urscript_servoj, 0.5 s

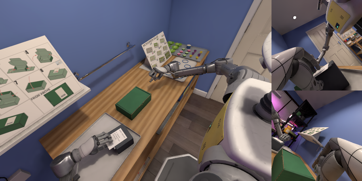R joints 16 70 -40 91 -4 46 64, 585 -314 141, 34 68 -65, 31 57 76, 0, tips 23 48 87, 19 51 134, 7 47 80, -11 43 72. L joints 45 57 -76 68 -9 85 56, 532 218 79, -23 -73 -64, 19 61 -77, 30, tips 15 -29 134, 25 -74 135, 6 -75 135, -11 -74 131. Torso joints 661. Base. Camera 202 338 762, 46 -55 -69, -80 -60 -5
servoj([0.2864, 1.2167, -0.6910, 1.5950, -0.0667, 0.7964, 1.1144]) # right
rq_move(255) # right
set_thumb([0.023, 0.048, 0.087]) # right
set_index([0.019, 0.051, 0.134]) # right
set_middle([0.007, 0.047, 0.080]) # right
set_ring([-0.011, 0.043, 0.072]) # right
servoj([0.7923, 0.9899, -1.3290, 1.1808, -0.1572, 1.4915, 0.9717]) # left
rq_move(182) # left
set_thumb([0.015, -0.029, 0.134]) # left
set_index([0.025, -0.074, 0.135]) # left
set_middle([0.006, -0.075, 0.135]) # left
set_ring([-0.011, -0.074, 0.131]) # left
set_torso([0.661])
set_base([0.000, 0.000, 0.0000])

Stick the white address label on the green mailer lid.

set_index([0.018, 0.052, 0.135]) # right
set_ring([-0.011, 0.043, 0.071]) # right
rq_move(217) # left
set_thumb([0.017, -0.036, 0.134]) # left
set_index([0.025, -0.067, 0.135]) # left
set_middle([0.006, -0.067, 0.135]) # left
set_ring([-0.011, -0.064, 0.131]) # left
set_base([0.000, 0.000, -0.0001])
